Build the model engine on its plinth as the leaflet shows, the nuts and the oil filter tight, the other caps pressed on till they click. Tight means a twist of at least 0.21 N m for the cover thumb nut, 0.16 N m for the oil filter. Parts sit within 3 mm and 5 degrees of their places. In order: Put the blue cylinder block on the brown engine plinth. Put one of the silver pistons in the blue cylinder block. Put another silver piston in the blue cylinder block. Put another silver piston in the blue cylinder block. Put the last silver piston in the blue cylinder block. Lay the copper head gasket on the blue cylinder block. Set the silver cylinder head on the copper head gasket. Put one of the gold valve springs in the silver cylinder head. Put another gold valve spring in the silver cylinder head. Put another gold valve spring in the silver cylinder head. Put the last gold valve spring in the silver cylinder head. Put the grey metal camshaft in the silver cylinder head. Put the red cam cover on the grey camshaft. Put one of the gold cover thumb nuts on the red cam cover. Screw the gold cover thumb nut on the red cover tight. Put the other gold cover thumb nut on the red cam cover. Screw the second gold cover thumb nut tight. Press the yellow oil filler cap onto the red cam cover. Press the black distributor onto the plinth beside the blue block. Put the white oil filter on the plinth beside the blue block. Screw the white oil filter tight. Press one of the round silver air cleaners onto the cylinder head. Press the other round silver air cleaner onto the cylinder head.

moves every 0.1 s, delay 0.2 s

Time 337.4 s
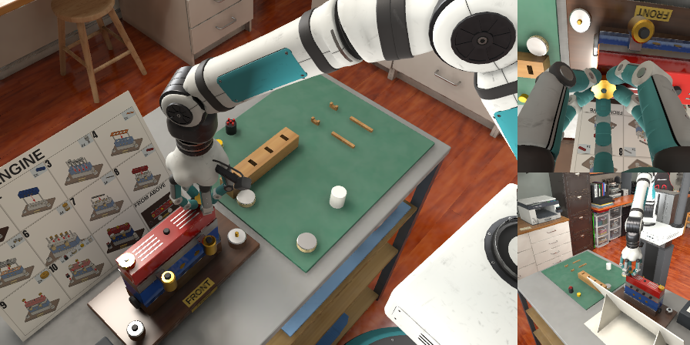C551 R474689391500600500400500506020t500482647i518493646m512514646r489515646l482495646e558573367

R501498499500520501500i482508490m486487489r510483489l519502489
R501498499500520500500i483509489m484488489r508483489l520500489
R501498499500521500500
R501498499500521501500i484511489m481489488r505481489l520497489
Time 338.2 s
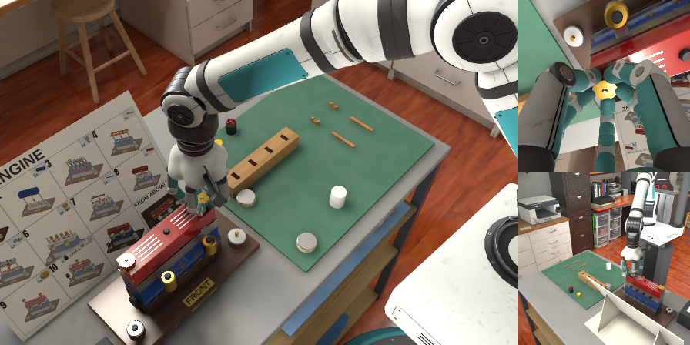C551 R475689391500600500420500560021t500482647i517491645m515512646r493517646l484494646e558573367

hold
Rt501515492i487514491m477492489r501477489l518500490
R501498500500501500500
Rt501515492i488513492m477493489r501476488l520500489
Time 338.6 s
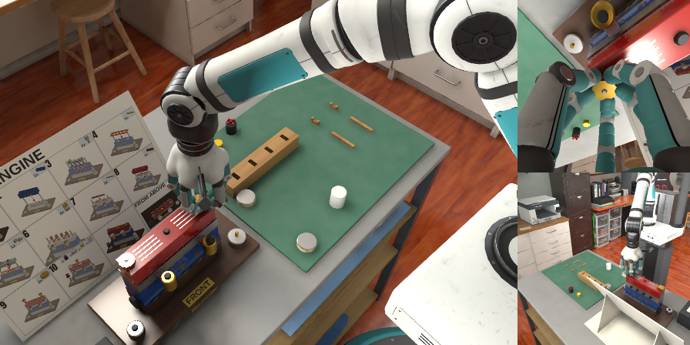C551 R475689391499600500427500568021t500482647i516492645m515512646r493517646l483494646e558573367

hold
Rt501511495i491507495m484495493r501482492l515501493
Rt500503498i498502498m495498498r501495498l505500498
Rt500499500i500499500m501500500r501500500l500500499
Ri501500500m500501500r500501500
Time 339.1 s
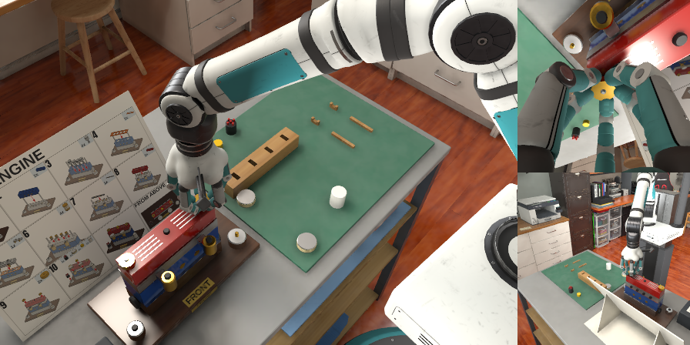C551 R474689391500600500427500568022t500481647i516493645m514512646r492518647l482494647e558573367

Rm500501500r499500500l500500499
Rt500500499i501501500m499502500r498500500l500499500
Rt500497499i503500499m501504499r497502499l497499500
Rt500493499i507499499m501507499r494504499l494498500
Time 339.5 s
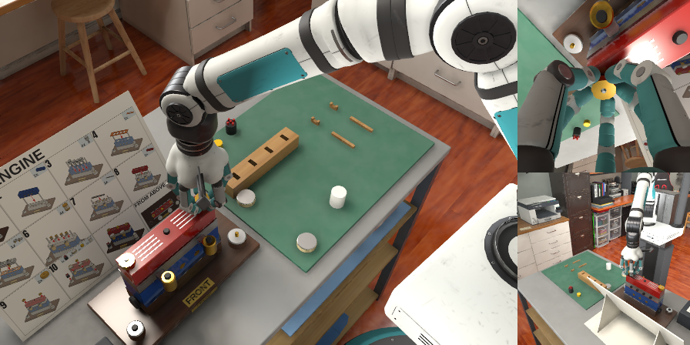C551 R474689391500600500427500569025t500479647i518492646m517513647r492519647l481493646e558573367

Ri508499500m500508500r495503500
Rt500497500i505500501m499505501r496501501l497499501
Ri501500501
Rt500501500r499499500
